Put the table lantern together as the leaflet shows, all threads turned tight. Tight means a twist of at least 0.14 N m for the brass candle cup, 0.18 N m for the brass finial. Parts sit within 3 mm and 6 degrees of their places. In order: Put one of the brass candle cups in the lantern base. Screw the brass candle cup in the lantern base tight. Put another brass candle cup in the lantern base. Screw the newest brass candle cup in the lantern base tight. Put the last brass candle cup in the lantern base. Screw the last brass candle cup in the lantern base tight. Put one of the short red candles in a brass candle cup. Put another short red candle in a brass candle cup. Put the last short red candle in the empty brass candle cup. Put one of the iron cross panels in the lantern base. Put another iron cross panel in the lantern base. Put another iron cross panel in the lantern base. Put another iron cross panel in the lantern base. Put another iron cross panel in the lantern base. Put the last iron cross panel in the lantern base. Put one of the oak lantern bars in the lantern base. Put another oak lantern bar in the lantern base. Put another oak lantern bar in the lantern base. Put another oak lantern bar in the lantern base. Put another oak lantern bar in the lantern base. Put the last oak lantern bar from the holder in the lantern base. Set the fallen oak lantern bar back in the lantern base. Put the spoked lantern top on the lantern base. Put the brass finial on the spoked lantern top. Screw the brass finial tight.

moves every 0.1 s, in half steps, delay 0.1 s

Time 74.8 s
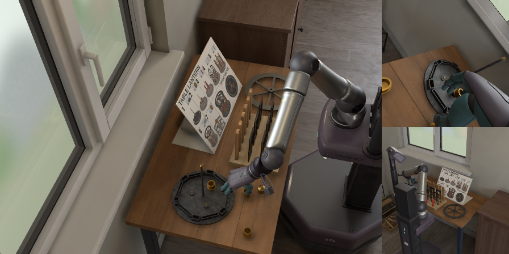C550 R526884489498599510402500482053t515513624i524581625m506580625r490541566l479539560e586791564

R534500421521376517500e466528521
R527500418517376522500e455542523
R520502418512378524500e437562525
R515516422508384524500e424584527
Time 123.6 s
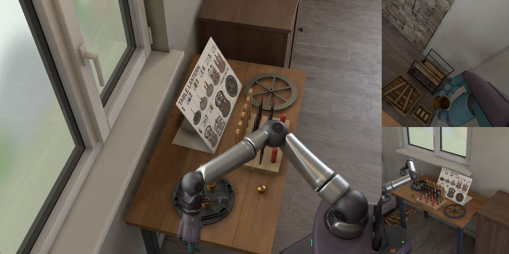C550 R485883444500600499487499401023t515526624i524563626m506564625r490542556l478542551e558832520

R482498664502480501500e520526525
R488498667501482498500e516524519
R493498666501482498500e510518512
R497500666500482500500e505516508
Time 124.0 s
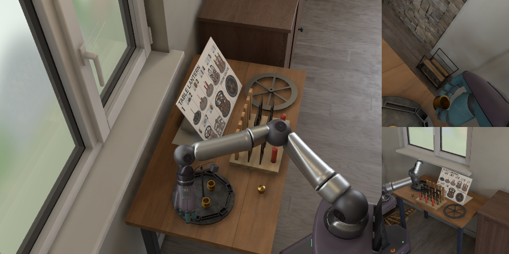C550 R482883473500600499499499400023t516525624i523563626m506564625r490543556l478542551e563838525

R499512654502482501500e499518502
R502524636502484501500e493520497
R502536595503488499500e491524495
R502540556
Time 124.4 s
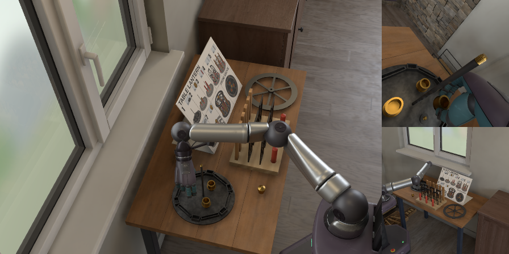C550 R482886500499600499509499400023t516525624i523563626m506564625r490543556l478542551e563842526

R500528523t501515496i499492497m500495498
R500514506
R500502500
hold
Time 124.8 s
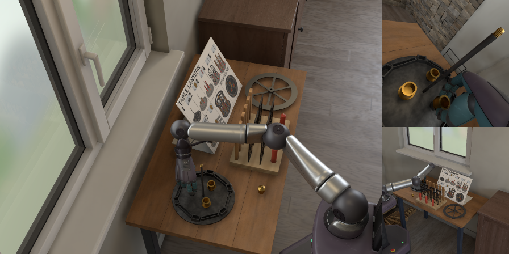C550 R482891505500600499511499401023t515526624i524563625m506564625r490543556l478542551e562844526

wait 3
R503502499
R503506497502498501500
R503510497
R501508498500500500500
